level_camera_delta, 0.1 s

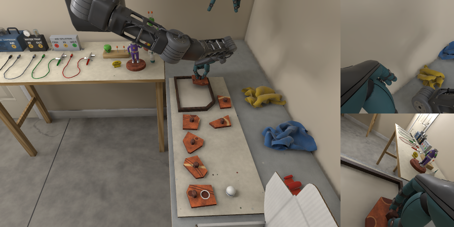R 164 701 990, -4 100 2, -95 -5 30, 8, tips 16 31 124, 25 56 125, 6 51 125, -10 43 56. L 233 350 1004, 0 100 0, -100 0 6, 96, tips 15 12 123, 21 -106 124, 4 -106 125, -13 -107 122. Base. Camera 762, 0 71 71, 100 0 0

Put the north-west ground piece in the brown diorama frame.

R500502501500500500492t502511497i498490496m500498499r500500500 L500500500 B500500500
